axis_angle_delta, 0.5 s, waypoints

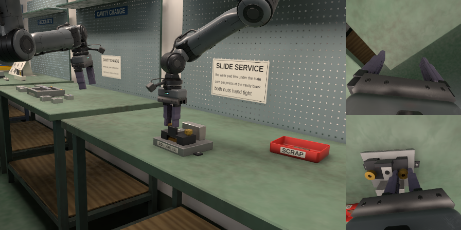R 234 -244 80, 0 0 -100, 52 85 0, 26. L 426 164 179, 11 -14 -98, -99 -6 -10, 94. Base. Camera -834 -458 336, 96 19 -20, 20 -98 2

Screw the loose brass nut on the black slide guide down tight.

right rotation: 0.00 0.00 -1.00 3.5; gripper: 3.6
left position: 0.0 0.0 0.0
base: 0.0 0.0 0.0
